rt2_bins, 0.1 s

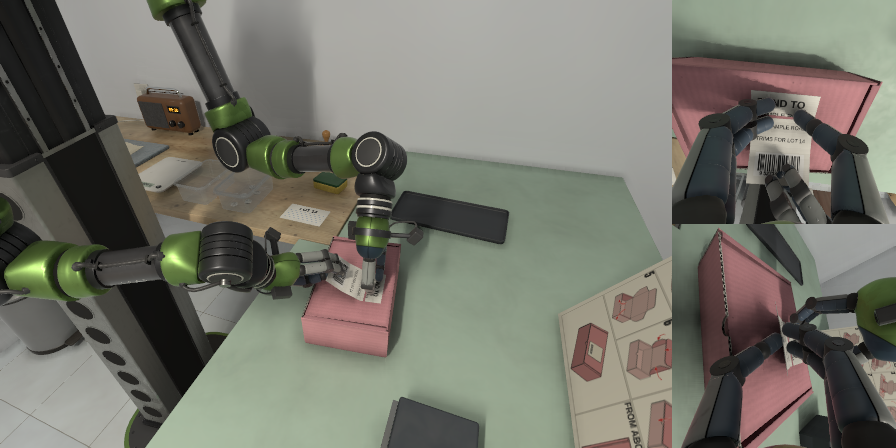R 442 -20 112, 69 60 -39, 56 -10 83, 0, tips 0 -9 144, 12 7 146, -12 9 146. L 515 -14 92, 1 0 -100, -1 -100 0, 20, tips 0 19 145, 12 -18 146, -12 -18 146. Base. Camera 580 -496 588, -21 78 -59, 97 23 -4

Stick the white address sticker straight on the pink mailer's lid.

0 129 129 129 128 128 128 211 128 120 128 128 136 128 128 134 128 128 128 128 128 128 128 211 128 128 128 128 127 129 128 128 128 128 128 128
